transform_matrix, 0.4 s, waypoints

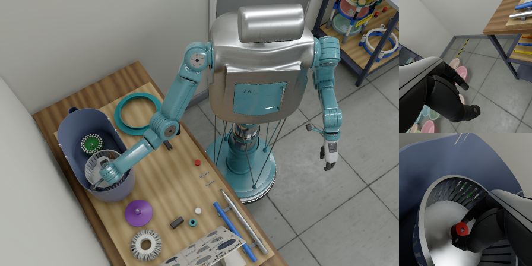R 300 -652 123, 0 0 -100, -90 -44 0, 15, tips 14 25 125, 16 67 126, 6 44 63. L 319 280 188, 0 0 -100, -99 -13 0, 22, tips 15 -21 124, 15 -72 125, 6 -43 74. Base. Camera 979 -244 1775, -46 0 -89, 3 100 -2
right matrix: 0.436 -0.900 0.003 0.300 -0.900 -0.436 -0.004 -0.652 0.005 -0.001 -1.000 0.123; gripper: 0.015; thumb: 0.014 0.025 0.125; index: 0.016 0.067 0.126; middle: 0.006 0.044 0.063
left matrix: 0.134 -0.991 -0.005 0.319 -0.991 -0.134 0.000 0.280 -0.001 0.005 -1.000 0.188; gripper: 0.022; thumb: 0.015 -0.021 0.124; index: 0.015 -0.072 0.125; middle: 0.006 -0.043 0.074
base: 0.000 0.000 0.000

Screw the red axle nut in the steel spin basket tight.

right matrix: 0.941 -0.338 0.000 0.299 -0.338 -0.941 -0.002 -0.652 0.000 0.002 -1.000 0.123; gripper: 0.019; thumb: 0.014 0.024 0.125; index: 0.016 0.069 0.125
left matrix: 0.134 -0.991 -0.004 0.319 -0.991 -0.134 0.000 0.280 0.000 0.004 -1.000 0.188; index: 0.015 -0.073 0.125
